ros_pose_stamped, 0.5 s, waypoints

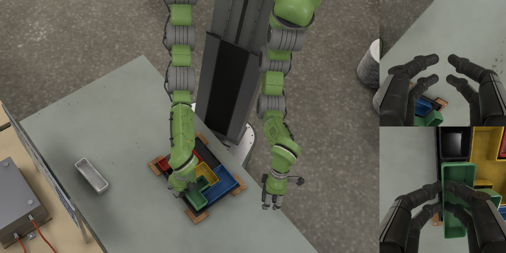R 584 101 925, -7 1 -100, -91 42 6, 0, tips 18 -5 146, 18 7 146, -18 7 145, -18 -6 145. L 505 399 986, 28 13 -95, 88 35 31, 12, tips 18 15 147, 18 -14 146, -18 -14 147, -18 14 146. Base. Camera 1211 336 2512, -47 -18 -86, -47 88 7
right_pose: {position: {x: 0.5842, y: 0.1006, z: 0.9254}, orientation: {x: 0.540, y: -0.841, z: -0.021, w: 0.026}}
right_gripper: {position: 0.0000}
right_thumb: {thumb_x: 0.0184, thumb_y: -0.0054, thumb_z: 0.1459}
right_index: {index_x: 0.0184, index_y: 0.0066, index_z: 0.1461}
right_middle: {middle_x: -0.0184, middle_y: 0.0067, middle_z: 0.1454}
right_ring: {ring_x: -0.0184, ring_y: -0.0056, ring_z: 0.1452}
left_pose: {position: {x: 0.5051, y: 0.3994, z: 0.9862}, orientation: {x: 0.552, y: 0.819, z: 0.133, w: 0.082}}
left_gripper: {position: 0.0125}
left_thumb: {thumb_x: 0.0184, thumb_y: 0.0147, thumb_z: 0.1469}
left_index: {index_x: 0.0184, index_y: -0.0137, index_z: 0.1462}
left_middle: {middle_x: -0.0184, middle_y: -0.0140, middle_z: 0.1467}
left_ring: {ring_x: -0.0184, ring_y: 0.0138, ring_z: 0.1463}
base: {forward: 0.0000, left: 0.0000, turn_left: 0.000}

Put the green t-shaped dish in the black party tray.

right_pose: {position: {x: 0.5842, y: 0.1007, z: 0.8981}, orientation: {x: 0.540, y: -0.841, z: -0.021, w: 0.025}}
right_gripper: {position: 0.0005}
right_thumb: {thumb_x: 0.0184, thumb_y: 0.0219, thumb_z: 0.1276}
right_index: {index_x: 0.0184, index_y: -0.0344, index_z: 0.1151}
right_middle: {middle_x: -0.0184, middle_y: -0.0302, middle_z: 0.1194}
right_ring: {ring_x: -0.0184, ring_y: 0.0285, ring_z: 0.1211}
left_pose: {position: {x: 0.5049, y: 0.3994, z: 0.9862}, orientation: {x: 0.552, y: 0.819, z: 0.133, w: 0.082}}
left_gripper: {position: 0.0127}
left_index: {index_x: 0.0184, index_y: -0.0140, index_z: 0.1463}
left_middle: {middle_x: -0.0184, middle_y: -0.0136, middle_z: 0.1467}
base: {forward: 0.0001, left: 0.0000, turn_left: 0.000}
